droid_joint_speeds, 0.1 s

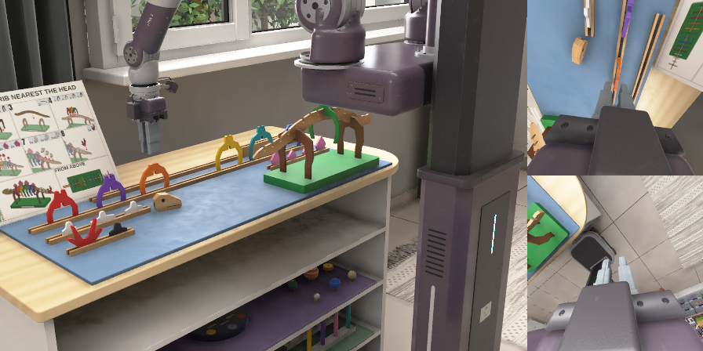R joints 72 -8 50 111 0 27 -44, 145 -439 1009, 0 0 -100, -47 -88 0, 16. L joints 11 59 16 71 1 34 76, 529 274 865, -1 -1 -100, 100 -5 -1, 16. Torso joints 783. Base. Camera -695 1147 1280, 66 -68 -31, -72 -69 -2

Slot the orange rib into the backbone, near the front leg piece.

[0.00, 0.00, 0.00, 0.00, 0.00, 0.00, 0.00, 0.82, 0.05, 0.20, -0.03, -0.18, 0.02, 0.03, 0.00, 0.83, 0.000, 0.000, 0.000, 0.00]
